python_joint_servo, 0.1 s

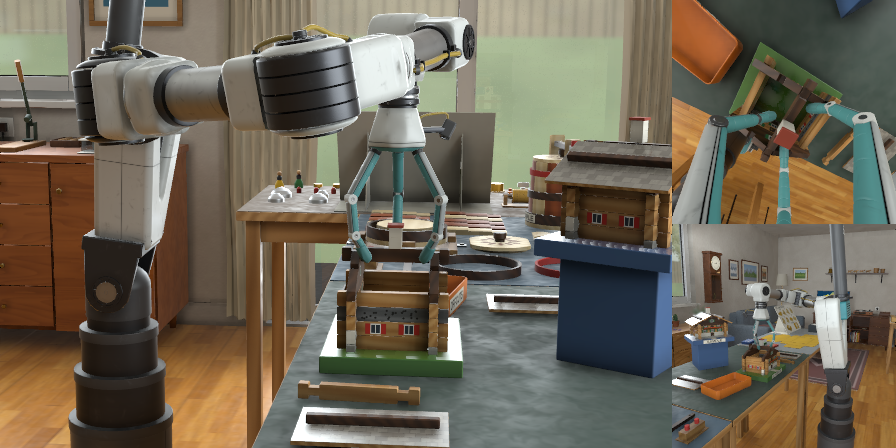R joints 103 48 -84 117 -83 98 -19, 436 -134 145, 1 -1 -100, -4 -100 1, 61, tips 0 -20 200, 39 23 199, -39 23 200. Torso joints 253. Base. Camera 432 -1606 425, -5 99 -16, 100 6 1
arm.servo_j([1.795, 0.845, -1.470, 2.036, -1.447, 1.703, -0.332])
arm.gripper.move(0.061)
arm.move_thumb(0.000, -0.020, 0.200)
arm.move_index(0.039, 0.023, 0.199)
arm.move_middle(-0.039, 0.023, 0.200)
torso.move(0.253)
base.move(0.000, 0.000, 0.000)

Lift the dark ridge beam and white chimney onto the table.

arm.gripper.move(0.045)
arm.move_thumb(0.000, -0.007, 0.200)
arm.move_index(0.029, 0.017, 0.199)
arm.move_middle(-0.029, 0.017, 0.200)
